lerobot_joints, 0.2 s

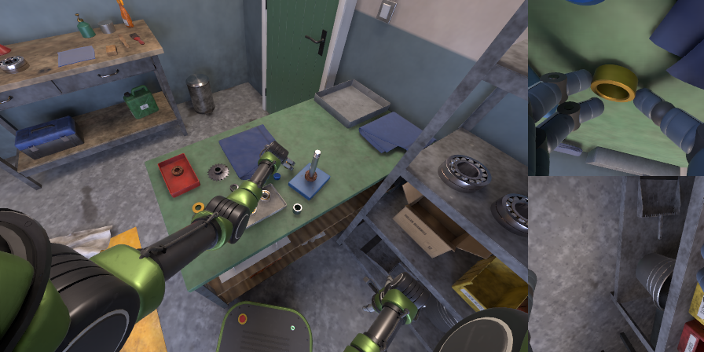R joints 41 -20 105 0 -100 0, 288 -399 722, 32 -27 -91, 68 -60 42, 126, tips 0 -75 146, 12 74 147, -12 74 147. L joints -17 38 45 -27 -46 -87, 776 -1 841, 35 -46 -82, 65 75 -14, 27, tips 0 23 144, 12 -27 147, -12 -16 145. Torso joints 646. Base. Camera 106 10 1642, 58 9 -81, 15 -99 0
{"right_j1.pos": 41.0, "right_j2.pos": -20.5, "right_j3.pos": 105.3, "right_j4.pos": 0.4, "right_j5.pos": -99.7, "right_j6.pos": 0.0, "right_grip.pos": 100, "right_thumb_x.pos": 0.0, "right_thumb_y.pos": -74.9, "right_thumb_z.pos": 145.6, "right_index_x.pos": 11.5, "right_index_y.pos": 73.7, "right_index_z.pos": 146.7, "right_middle_x.pos": -11.5, "right_middle_y.pos": 73.7, "right_middle_z.pos": 146.7, "left_j1.pos": -16.8, "left_j2.pos": 38.0, "left_j3.pos": 44.9, "left_j4.pos": -26.9, "left_j5.pos": -45.5, "left_j6.pos": -86.6, "left_grip.pos": 22, "left_thumb_x.pos": 0.0, "left_thumb_y.pos": 22.6, "left_thumb_z.pos": 144.4, "left_index_x.pos": 11.5, "left_index_y.pos": -27.0, "left_index_z.pos": 146.8, "left_middle_x.pos": -11.5, "left_middle_y.pos": -16.4, "left_middle_z.pos": 144.8, "t1.pos": 645.6, "forward.pos": 0.0, "left.pos": 0.0, "turn_left.pos": 0.0}

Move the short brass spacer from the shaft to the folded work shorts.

{"right_j1.pos": 41.1, "right_j2.pos": -20.5, "right_j3.pos": 105.3, "right_j4.pos": 0.4, "right_j5.pos": -99.7, "right_j6.pos": -0.1, "right_grip.pos": 100, "right_thumb_x.pos": 0.0, "right_thumb_y.pos": -74.8, "right_thumb_z.pos": 145.6, "right_index_x.pos": 11.5, "right_index_y.pos": 73.6, "right_index_z.pos": 146.7, "right_middle_x.pos": -11.5, "right_middle_y.pos": 73.6, "right_middle_z.pos": 146.7, "left_j1.pos": -16.8, "left_j2.pos": 36.6, "left_j3.pos": 52.2, "left_j4.pos": -24.6, "left_j5.pos": -50.8, "left_j6.pos": -90.0, "left_grip.pos": 31, "left_thumb_x.pos": 0.0, "left_thumb_y.pos": 31.1, "left_thumb_z.pos": 144.8, "left_index_x.pos": 11.5, "left_index_y.pos": -34.4, "left_index_z.pos": 146.8, "left_middle_x.pos": -11.5, "left_middle_y.pos": -27.0, "left_middle_z.pos": 145.3, "t1.pos": 645.6, "forward.pos": 0.1, "left.pos": 0.0, "turn_left.pos": 0.0}
